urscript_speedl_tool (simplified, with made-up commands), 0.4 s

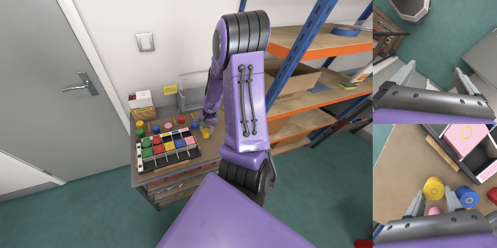R 118 557 481, 0 100 0, -95 0 33, 49. L -548 280 -149, 0 100 0, -64 0 -77, 94. Base. Head -50 47. Camera 1379, 0 73 69, 100 0 0

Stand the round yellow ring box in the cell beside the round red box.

right: speedl(in_tool([0.058, 0.094, -0.121, 0.00, 0.00, 0.00]), a=5)
right: rq_move(136)
left: speedl(in_tool([0.000, 0.000, 0.000, 0.00, 0.00, 0.00]), a=5)
left: rq_move(0)
set_base([0.000, 0.000, 0.000])
set_head([0.00, 0.00])
